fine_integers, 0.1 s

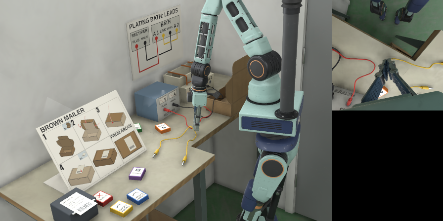R 337 3 45, 10 5 -99, -44 90 0, 2. Base. Camera -263 1684 993, 37 -82 -43, -93 -37 -8
33743,268,4486,-6919,29489,328,163,0,0,0

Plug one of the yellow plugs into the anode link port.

33830,140,4444,-6980,29412,284,0,15,-8,-1
